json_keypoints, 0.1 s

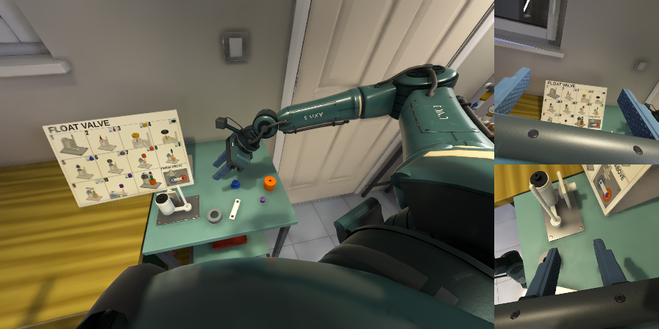R 458 -145 145, 27 61 -74, 91 -41 0, 42. L 285 354 565, 92 -39 -7, -39 -92 -1, 110. Base. Head -30 45. Camera 99 -41 536, 61 -35 -71, -50 -86 0
{"right": {"points": [425.2, -217.8, 233.9, 429.8, -131.9, 144.7, 486.6, -157.2, 144.9]}, "left": {"points": [175.1, 401.0, 572.9, 260.1, 294.6, 564.1, 310.7, 414.3, 564.9]}, "base": [0.0, 0.0, 0.000], "head": [-0.528, 0.793]}

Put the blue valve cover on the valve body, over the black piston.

{"right": {"points": [429.9, -251.5, 208.4, 435.2, -168.5, 116.5, 491.2, -195.3, 116.4]}, "left": {"points": [175.2, 401.0, 573.1, 260.2, 294.6, 564.4, 310.8, 414.4, 565.1]}, "base": [-0.2, -0.1, 0.000], "head": [-0.526, 0.791]}
